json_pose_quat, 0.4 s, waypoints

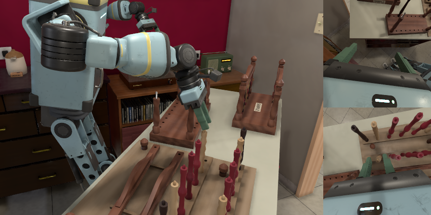R 451 -478 208, 39 -16 -90, -37 -93 1, 32. L 339 350 296, 49 -42 -76, -64 -77 0, 110. Base. Camera 265 -1178 585, 7 90 -42, 100 -7 2
{"right": {"position": [0.451, -0.478, 0.208], "rotation": [0.044, 0.958, -0.185, 0.214], "gripper": 0.032}, "left": {"position": [0.339, 0.350, 0.296], "rotation": [0.119, 0.882, -0.322, 0.322], "gripper": 0.110}, "base": [0.000, 0.000, 0.000]}

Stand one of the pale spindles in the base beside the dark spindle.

{"right": {"position": [0.451, -0.478, 0.163]}}
